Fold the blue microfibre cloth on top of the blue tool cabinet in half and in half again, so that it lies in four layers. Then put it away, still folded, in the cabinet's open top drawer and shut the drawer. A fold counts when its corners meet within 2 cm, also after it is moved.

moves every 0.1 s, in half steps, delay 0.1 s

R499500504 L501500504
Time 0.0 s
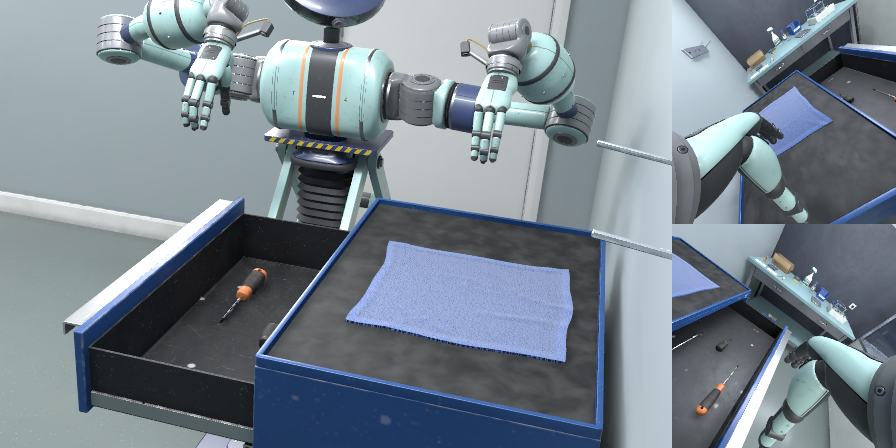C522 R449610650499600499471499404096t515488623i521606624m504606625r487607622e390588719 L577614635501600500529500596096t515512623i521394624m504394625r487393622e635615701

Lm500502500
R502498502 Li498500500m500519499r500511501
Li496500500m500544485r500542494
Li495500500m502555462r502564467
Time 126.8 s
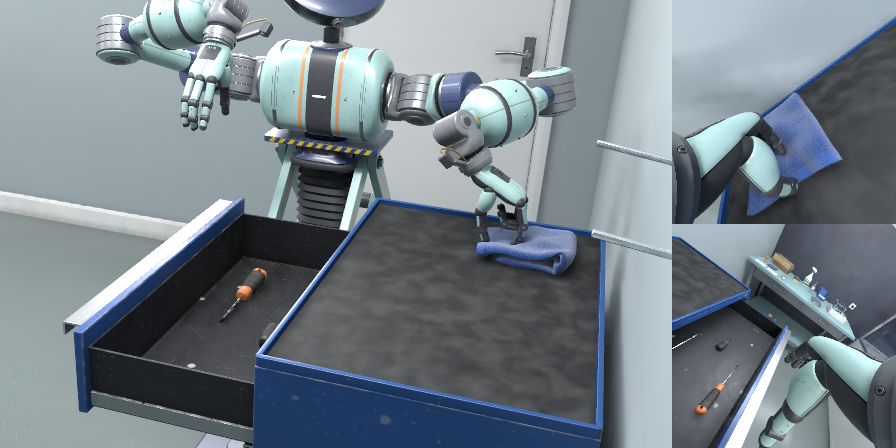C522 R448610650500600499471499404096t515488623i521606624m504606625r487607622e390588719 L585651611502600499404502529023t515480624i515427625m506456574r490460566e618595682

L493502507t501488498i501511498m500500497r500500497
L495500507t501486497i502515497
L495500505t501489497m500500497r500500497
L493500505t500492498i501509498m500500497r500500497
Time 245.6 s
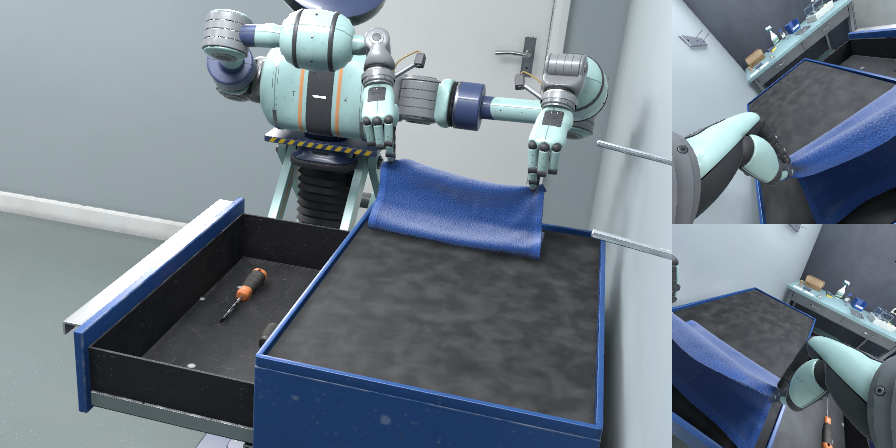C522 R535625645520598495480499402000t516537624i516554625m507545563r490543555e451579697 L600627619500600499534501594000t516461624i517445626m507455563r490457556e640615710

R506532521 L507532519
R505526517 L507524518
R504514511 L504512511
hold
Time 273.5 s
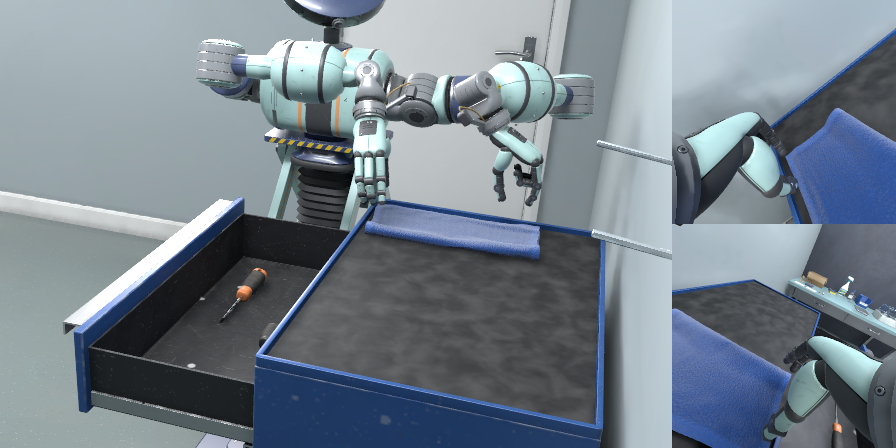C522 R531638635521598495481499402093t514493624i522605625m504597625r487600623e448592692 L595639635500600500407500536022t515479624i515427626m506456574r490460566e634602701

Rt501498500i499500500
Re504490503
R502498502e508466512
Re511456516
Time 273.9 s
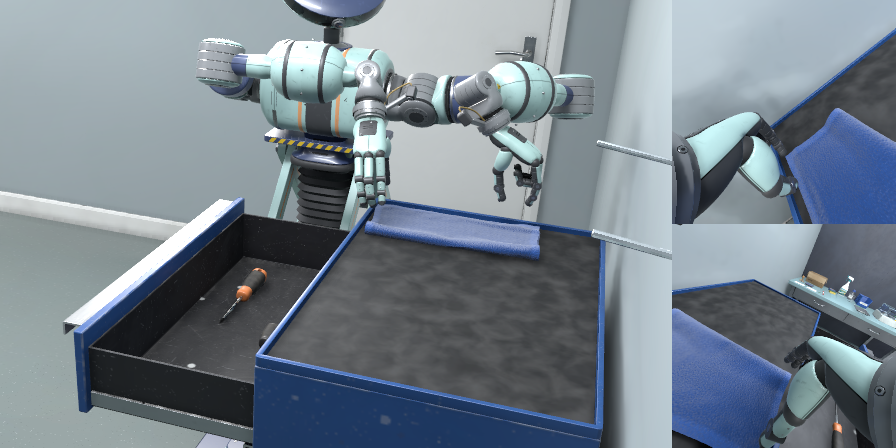C522 R531638635521598495481499402096t515488623i522606624m504606625r487607622e448590692 L595639635500600500407500536022t515479624i515427626m506456574r490460566e634602701

Re513458517
R501496504e517460519
R497496504t500506502i500499501m500499500r500498500e517464519
R477490506498500502500t500509501i500495501m500495500r500495500e491474515
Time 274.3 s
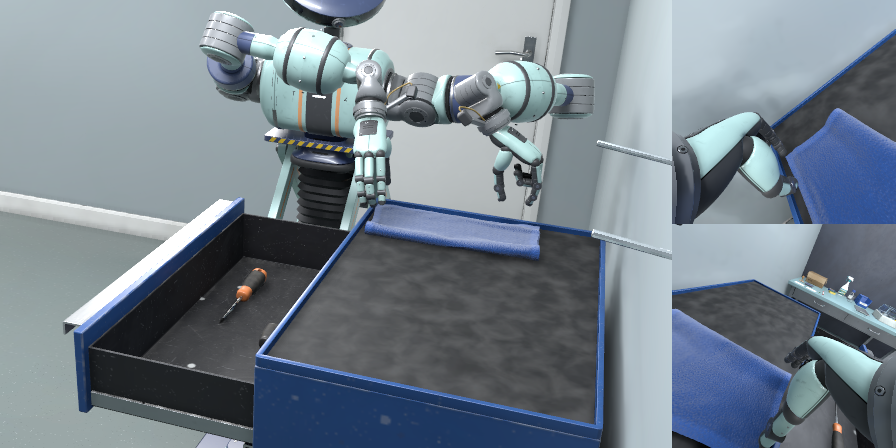C522 R532638635521598495481499402096t515488623i521606624m504606625r487607622e451578697 L595639635500600500407500536022t515479624i515427626m506456574r490460566e634602701

R449482511493500505500
R422474516491500506500t500505500i500494501m500495500r500496500
R403470519488500508500t500504500i500494500m500495500r500496500
R397470520488500508500t500506500i500495500m500495500r500496500
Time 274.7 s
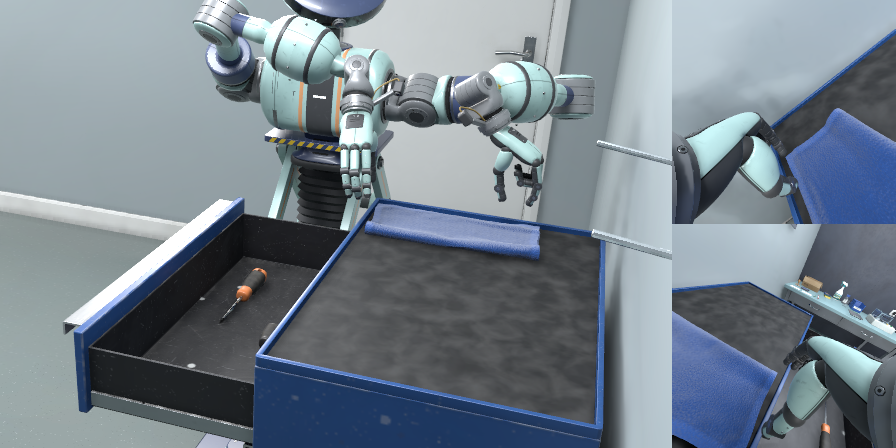C522 R522635637518598491481494402089t515497624i521600625m504601625r487602622e445570703 L595639635500600500407500536022t515479624i515427626m506456574r490460566e634602701

R397474520490500508500i500496500m500495500r500496500
R397478520490500508500t500505500i500495500m500495500r500496500
R395482522488498508500t500506500i500495500m500495500r500496500
R392486523486490508500i500495500m500495500r500496500e405504544
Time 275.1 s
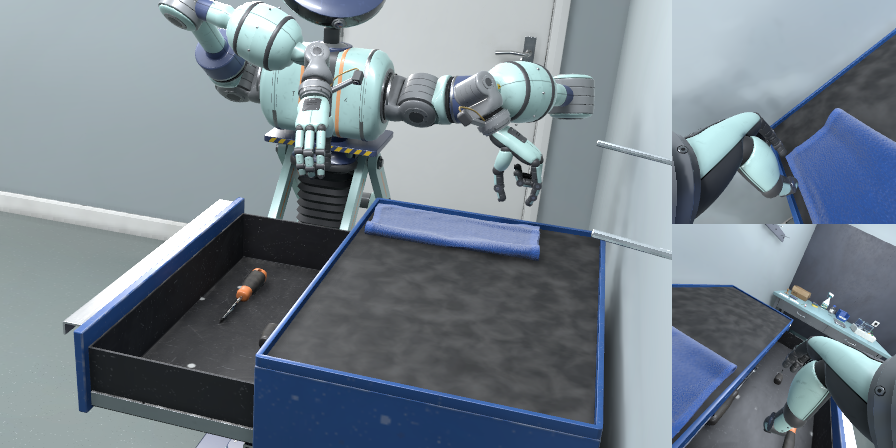C522 R496629640512598482482484403075t515503624i521592625m504594625r488596622e421564713 L595639635500600500407500536022t515479624i515427626m506456574r490460566e634602701

R394492524486484510500t500505500i500495500m500495500r500495500
R394498526484482509500t500504500i500495500m500495500r500495500
R392502525484482507500t500504500i500495500m500495500r500495500
R392504525484482507500t500504500i500495500m500495500r500495500e399544563
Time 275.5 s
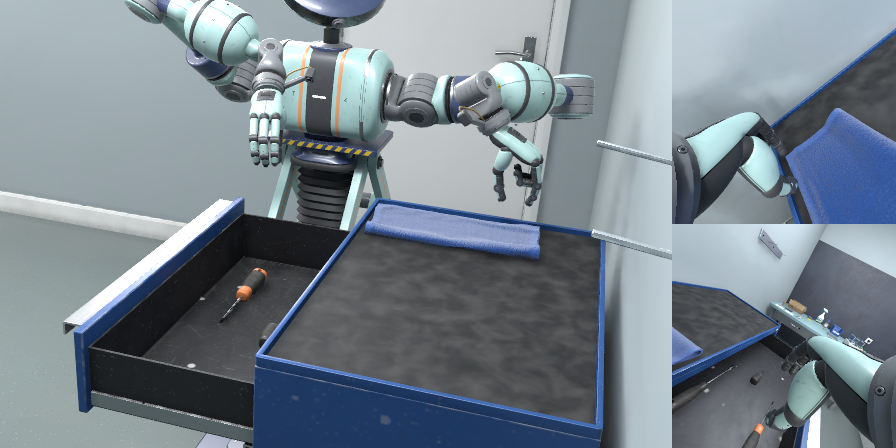C522 R476627644509596473493473404064t515509624i521587625m504589625r488591622e405565723 L595639635500600500407500536022t515479624i515427626m506456574r490460566e634602701

R392506525486484508500t500504500i500495500m500495500r500495500
R392506525484482507500t500504500i500495500m500495500r500495500
R395506522484480507500t500504500i500495500m500495500r500495500
R398512516483478505500t500503500i500495500m500495500r500495500e431568577
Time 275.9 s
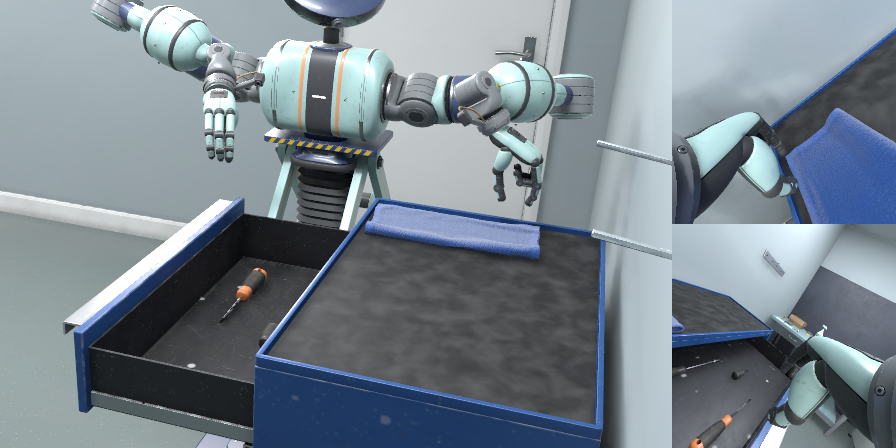C522 R453628648509593463507462408053t515513624i521581625m504583625r488585622e383575740 L595639635500600500407500536022t515479624i515427626m506456574r490460566e634602701

R408514512481474503500t500503500i500495500m500495500r500495500
R423516509482470499500t500503500i500495500m500495500r500495500
R437516503485468495500t500504500i500495500m500495500r500495500
R447516499485468491500t500504500i500495500m500495500r500495500
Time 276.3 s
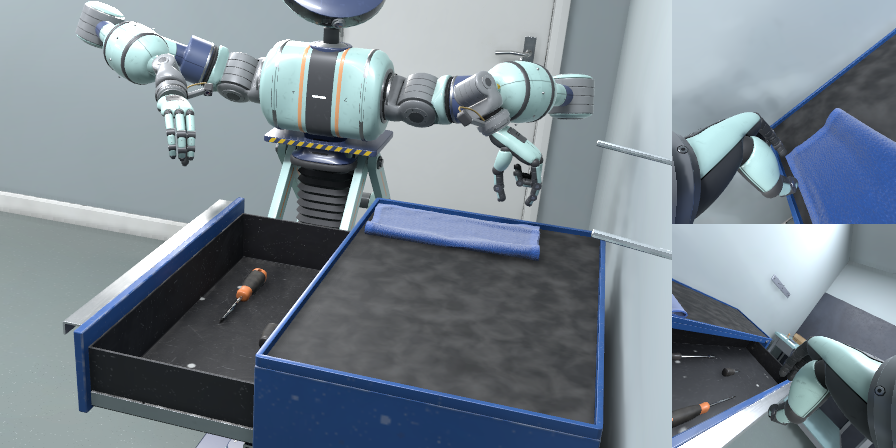C522 R434631649515587453525451416044t515517624i521575625m504576625r488579622e370589758 L595639635500600500407500536022t515479624i515427626m506456574r490460566e634602701

R452510495483470491500t500504500i500495500m500495500r500495500
R460506495485474493500t500504500i500495500m500495500r500495500e514470480 L504506501500496500500
R470506499489478496500t500504500i500495500m500495500r500495500e505496474 L507514497500494498500
R477514502495478495500t500504500i500495500m500495500r500495500e499514469 L507520493500492498500
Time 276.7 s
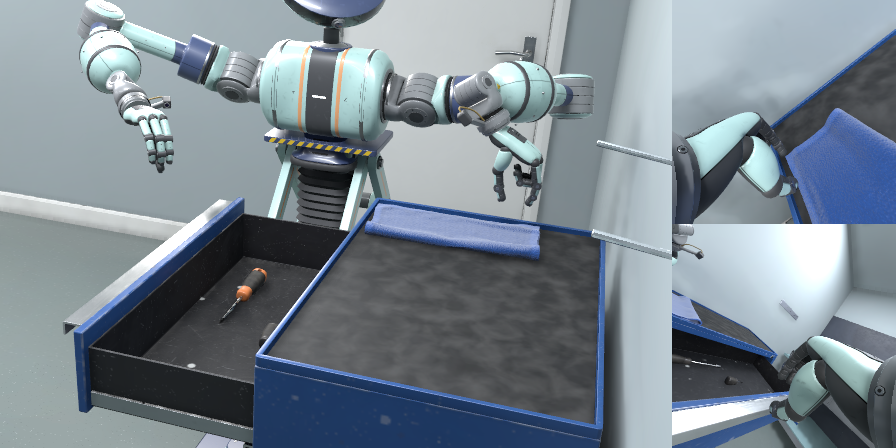C522 R424633648530580448538440429033t515522624i521568625m504570625r488573622e369588764 L595639635500600500406500535022t515479624i515427626m506456574r490460566e634602700

R473514501495480495500t500504500i500495500m500495500r500495500e498520465 L505520493498492500500
R470512497489476494500t500504500i500495500m500495500r500495500 L507528493498492500500
R466514496487472494500t500505500i500495500m500495500r500495500 L507534493498492500500
R470514497489474494500t500505500i500495500m500495500r500495500 L505538497e484500475
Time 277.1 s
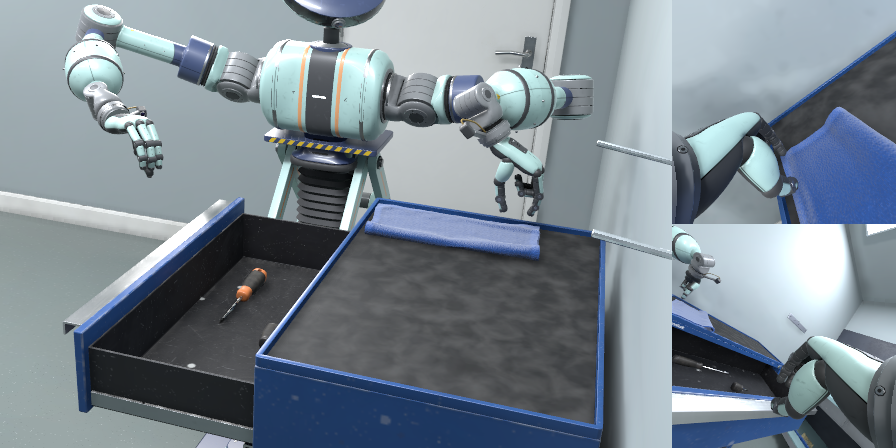C522 R418637647544575450548434442021t515527624i521562626m504563625r488566622e368593761 L597646633501600499404501529022t515479624i515427626m506456574r490460566e633602699

R476510498491478494500t500505500i500495500m500495500r500495500 L502532500e486502477
R488504500494488497500t500505500i500494500m500495500r500495500 L504518503
Rt500505500i500494500m500495500r500495500 L503504505500500500500
Rt500505500i500494500m500495500r500494500 Lt501500500
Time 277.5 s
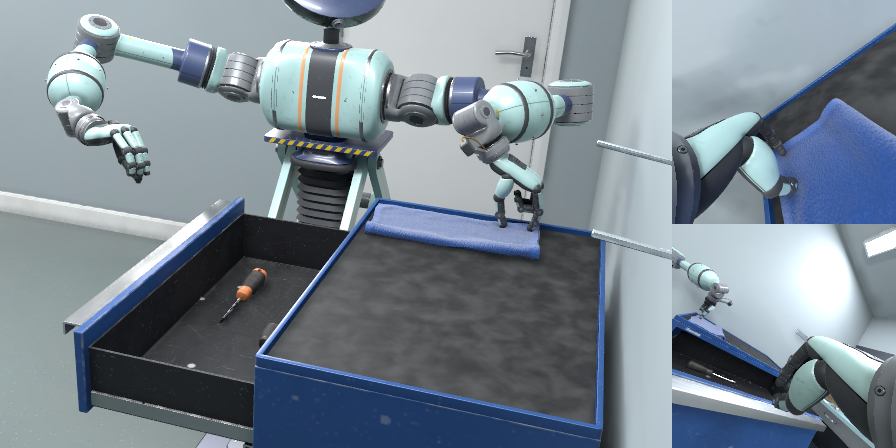C522 R414639646552571453552430452010t515532624i521556626m504558626r488560622e368596757 L597651632501600499404502527022t514479624i515428626m506456574r490460566e633605698

Rt500505500m500495500r500494500 L501500504
Rt500505500m500496500r500494500
Rt500505500
Rt500505500 L502500502
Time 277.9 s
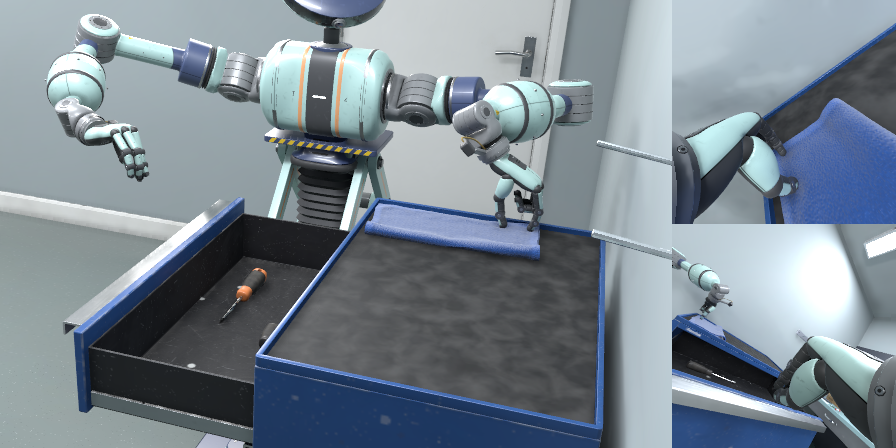C522 R414639646552571453553429452000t515538625i521551626m504552626r488553622e368596757 L597651632501600499404502527022t515479624i515428626m506456574r490460566e633605698

Rt500505498i500497498m500498499
Rt500508497i499495498m500497499
Rt500503498i499497498m500499499
Rt500504499
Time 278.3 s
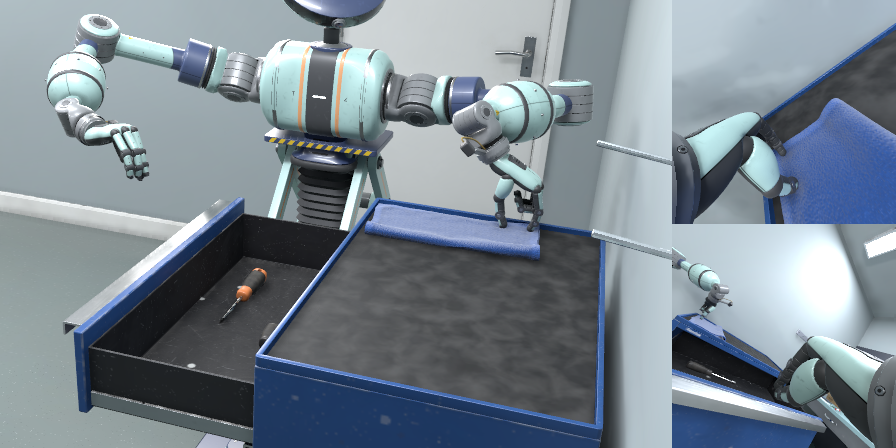C522 R414639646552571453552429452000t515541624i521551625m504550625r488551622e368596757 L597651632501600499404502527022t515479624i515428626m506456574r490460566e633604698

Ri500497499 Lt500498500i500503500
Rm500499500 L499502504t500499500i500502500
Ri500496499 L497502506t501493499i501508499m500500499r500500499
L495500505t501487498i502513497m500500497r500500497
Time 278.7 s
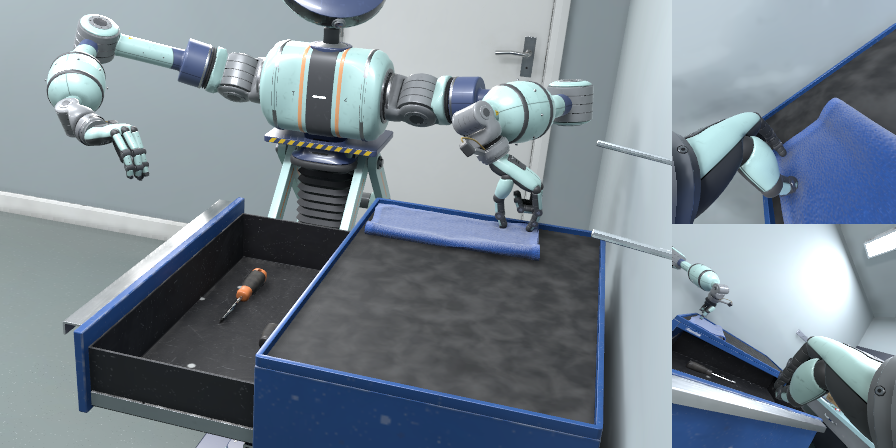C522 R414639646552571453552429452000t515541624i521552626m504550625r488551622e368596757 L597652632501600499404502527020t515478624i515429626m506456574r490460566e633604698

L493500505t501484497i502516496
L493502505t501486497i502513497m500500497r500500497
L495502505t501490497i501509498m500500497r500500497
L495500505t501491498i501508498m500500497
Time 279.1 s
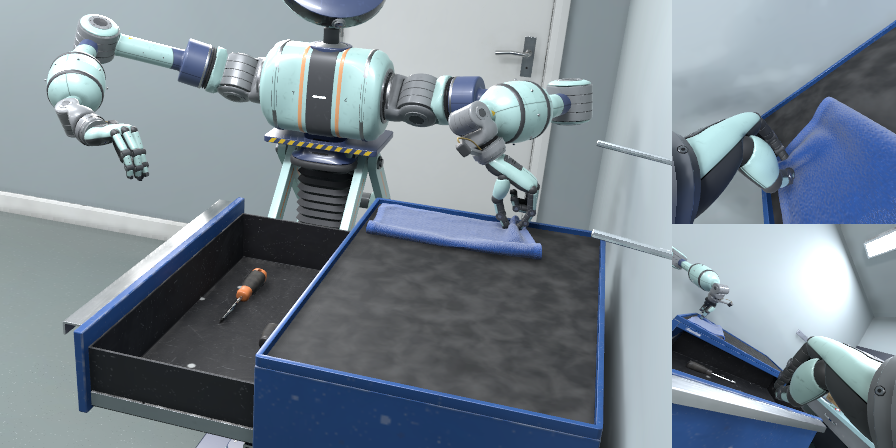C522 R414639646552571453552429452000t515541624i521551626m504550625r488551622e368596757 L595652633501600499404502527001t515465622i517442623m507456570r490460562e632604697

L495500505t501491498i501508498m500500497r500500497
L495500505i501509497m500500497r500500497
L495502505t501491498i501510497m500500497
L495502505t502490497i501511496m500500497r500499497
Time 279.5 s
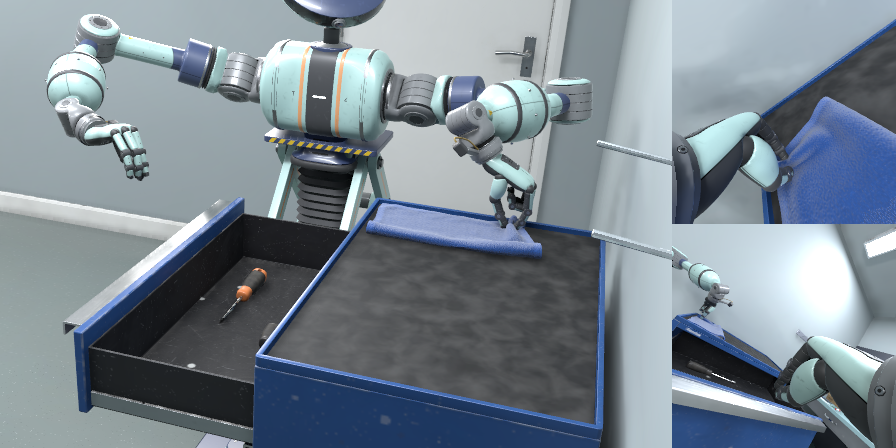C522 R414639646552571453552429452000t515541624i521551626m504550625r488551622e368596757 L594652633502600499404502527000t515464623i517442624m507456567r490460559e632603697

Lm500500497
Li502512496
Lm500499498r500499499
hold
Lt502490497r500498499
L500496502
